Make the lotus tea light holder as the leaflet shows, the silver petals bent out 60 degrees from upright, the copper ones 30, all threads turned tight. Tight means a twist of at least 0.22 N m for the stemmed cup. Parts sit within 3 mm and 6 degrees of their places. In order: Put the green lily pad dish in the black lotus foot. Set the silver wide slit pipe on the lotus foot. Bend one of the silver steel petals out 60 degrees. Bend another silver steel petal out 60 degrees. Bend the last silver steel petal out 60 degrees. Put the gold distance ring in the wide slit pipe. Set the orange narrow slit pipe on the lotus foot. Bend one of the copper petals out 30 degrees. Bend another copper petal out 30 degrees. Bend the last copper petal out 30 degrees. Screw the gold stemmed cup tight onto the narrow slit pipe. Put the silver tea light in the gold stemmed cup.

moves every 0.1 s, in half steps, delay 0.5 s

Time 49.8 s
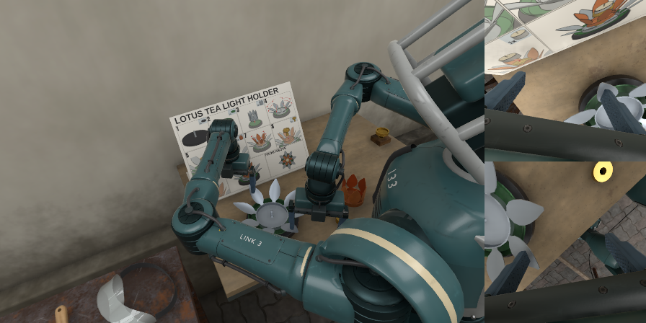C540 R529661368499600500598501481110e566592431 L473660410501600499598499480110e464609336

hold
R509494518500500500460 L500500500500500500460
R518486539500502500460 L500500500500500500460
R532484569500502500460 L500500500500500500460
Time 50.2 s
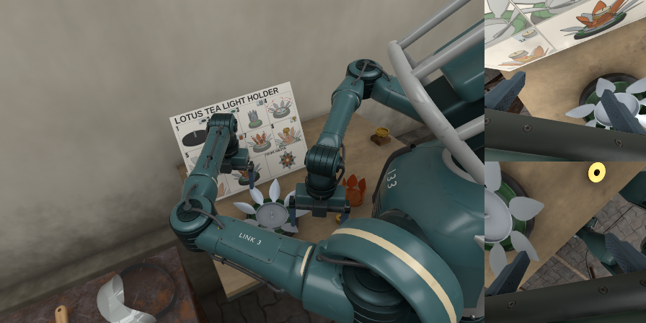C540 R529657368500600500598500481110e566590431 L473655410500600500598500480110e464608336

R544486589500502500465e591488555 L504498502500500500460
R554490603500504500500 L517492507500502500460
R561492607 L536484512500506500464e509488516
R566494607501502498500 L567480515500512500500e513482523
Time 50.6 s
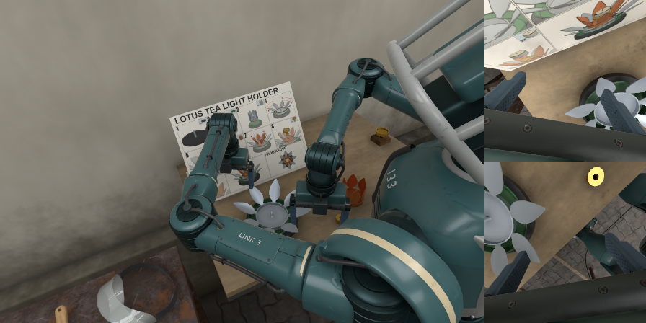C540 R531656372500600500598500481100e570589434 L473655410500600500598500480099e464608336

R567496605501504498500 L594482515500516500500e520490531
R569496604 L612486507500518500500e522498532
R569494604502504501500 L618486499500518500500
R571498601 L620492487500520500500
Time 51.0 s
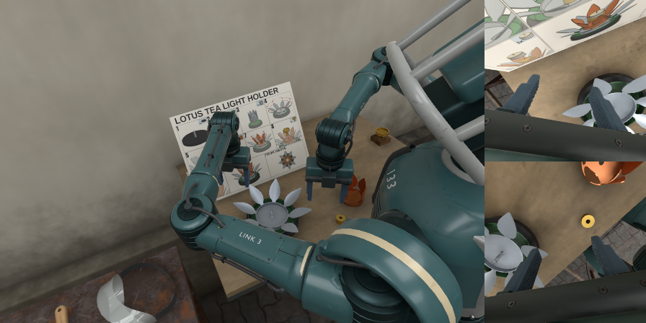C540 R541653392500600500598500479065e593588446 L477654412500600500598500479063e465607338

R573498602501504498500e624512484 L619492479501520498500
R574500600e611510475 L616496469499518497500
R576500601 L615500459499518497500
R578500600502504501500 L610506450498520499500
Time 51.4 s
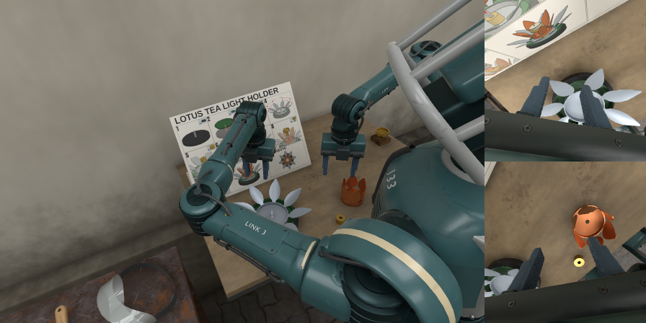C540 R556652414499600500597500476065e621591450 L499651413499600500594501467045e469605345

R579500598 L606510441500520500500
R581502595501504498500 L599520432500520500500
R581504595 L587530429499520497500
R582508593501504498500 L566544435499518497500
